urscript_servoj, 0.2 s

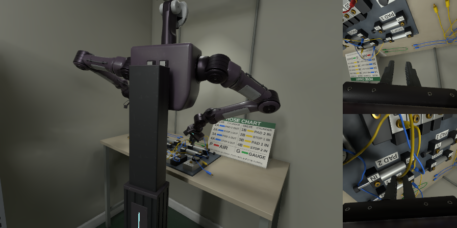R joints 52 49 -102 122 -13 -50 -39, 371 -39 970, 47 34 -82, 27 82 50, 12. L joints 51 106 -76 120 -24 18 65, 430 348 1128, 50 -50 -71, 71 71 1, 24. Torso joints 913. Base. Camera -698 -362 1339, 90 40 -16, 41 -91 4
servoj([0.9019, 0.8631, -1.7878, 2.1334, -0.2320, -0.8659, -0.6784]) # right
rq_move(228) # right
servoj([0.8868, 1.8494, -1.3194, 2.1010, -0.4203, 0.3145, 1.1419]) # left
rq_move(200) # left
set_torso([0.913])
set_base([0.000, 0.000, 0.0000])

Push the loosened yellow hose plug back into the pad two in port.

servoj([0.8367, 0.9374, -1.6690, 2.1610, -0.2911, -0.7771, -0.3822]) # right
rq_move(255) # right
set_base([0.000, 0.000, -0.0002])
